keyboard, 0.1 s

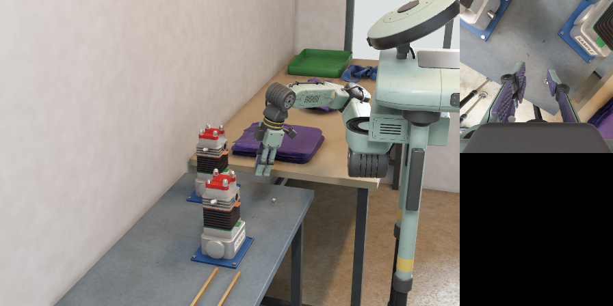R 74 814 1738, -25 97 7, -29 -14 95, 36. Base. Camera 992, -1 40 92, 100 3 0

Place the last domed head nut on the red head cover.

> d7 f18 w14 i1 q7 l2
